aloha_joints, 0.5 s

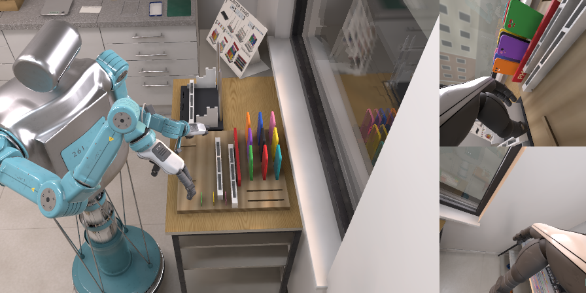R joints 96 6 -42 76 42 -115 44, 539 -73 606, 0 0 -100, 100 0 0, 96, tips 15 -12 123, 21 106 124, 4 106 125. L joints -23 14 6 123 -36 -91 40, 219 458 127, -36 38 -85, -63 -78 -8, 48, tips 15 -15 124, 21 -78 126, 4 -78 125. Torso joints 459. Base. Camera 989 -552 1466, -36 56 -75, 84 54 0
[-0.408, 0.239, 0.105, 2.139, -0.623, -1.596, 0.695, 0.50, 0.015, -0.015, 0.124, 0.021, -0.078, 0.126, 0.004, -0.078, 0.125, 1.672, 0.112, -0.741, 1.332, 0.740, -2.013, 0.766, 1.00, 0.015, -0.012, 0.123, 0.021, 0.106, 0.124, 0.004, 0.106, 0.125, 0.459, 0.000, 0.000, 0.000]

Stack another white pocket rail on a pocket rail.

[-0.132, 0.219, -0.144, 1.807, -0.761, -1.459, 0.692, 0.50, 0.015, -0.015, 0.124, 0.021, -0.078, 0.126, 0.004, -0.078, 0.125, 1.670, 0.112, -0.741, 1.334, 0.740, -2.013, 0.767, 1.00, 0.015, -0.012, 0.123, 0.021, 0.106, 0.124, 0.004, 0.106, 0.125, 0.460, 0.000, 0.000, 0.000]
